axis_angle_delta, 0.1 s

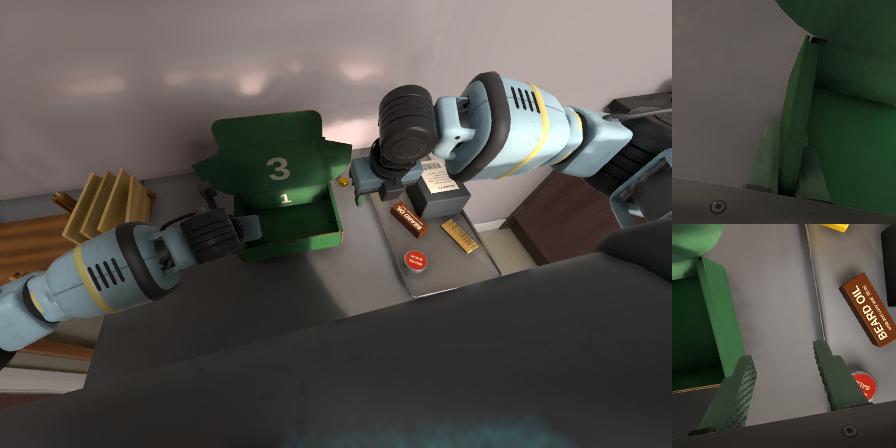R 463 -175 961, 26 0 -97, 0 -100 0, 50. L 529 116 860, 61 -1 -79, -4 -100 -1, 9. Base. Head -14 56. Camera 156 -18 1355, 55 -14 -83, -25 -97 0

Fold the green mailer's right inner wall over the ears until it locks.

right position: 0.7 -2.8 -1.3; rotation: -0.09 0.60 0.80 6.3
left position: 0.0 0.0 -1.7; rotation: -0.99 0.10 0.06 0.1; gripper: 0.0
